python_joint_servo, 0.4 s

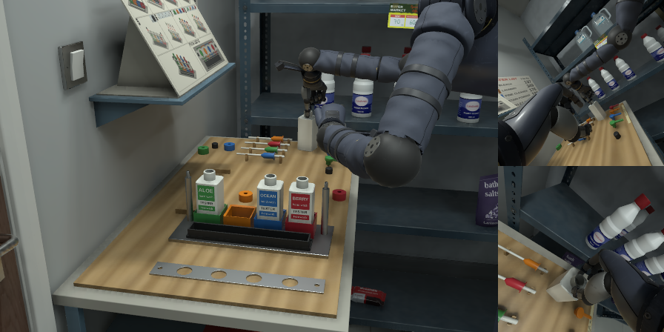R joints 50 0 -30 50 -15 -92 84, 683 -185 140, 0 0 -100, 45 -89 0, 12, tips 15 27 124, 16 64 125, 6 44 72, -10 40 64, -21 40 58. L joints -10 48 -29 119 141 -15 -107, 399 92 197, 44 -63 -64, -37 53 -77, 24, tips 15 -20 124, 15 -74 126, 7 -43 74, -10 -40 66, -22 -39 60. Torso joints 845. Base. Camera -342 1260 610, 63 -70 -35, -75 -67 -1
right.servo_j([0.865, -0.007, -0.521, 0.877, -0.259, -1.600, 1.459])
right.gripper.move(0.012)
right.move_thumb(0.015, 0.027, 0.124)
right.move_index(0.016, 0.064, 0.125)
right.move_middle(0.006, 0.044, 0.072)
right.move_ring(-0.010, 0.040, 0.064)
right.move_little(-0.021, 0.040, 0.058)
left.servo_j([-0.183, 0.843, -0.498, 2.075, 2.452, -0.270, -1.875])
left.gripper.move(0.024)
left.move_thumb(0.015, -0.020, 0.124)
left.move_index(0.015, -0.074, 0.126)
left.move_middle(0.007, -0.043, 0.074)
left.move_ring(-0.010, -0.040, 0.066)
left.move_little(-0.022, -0.039, 0.060)
torso.move(0.845)
base.move(0.000, 0.000, 0.000)

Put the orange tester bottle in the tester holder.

right.servo_j([0.842, 0.018, -0.525, 0.984, -0.244, -1.635, 1.389])
right.gripper.move(0.000)
right.move_thumb(0.016, 0.044, 0.119)
right.move_index(0.018, 0.047, 0.120)
right.move_middle(0.006, 0.044, 0.068)
right.move_ring(-0.010, 0.040, 0.060)
right.move_little(-0.021, 0.040, 0.054)
left.servo_j([-0.184, 0.844, -0.498, 2.076, 2.452, -0.269, -1.876])
left.move_middle(0.006, -0.043, 0.074)
left.move_little(-0.022, -0.039, 0.059)
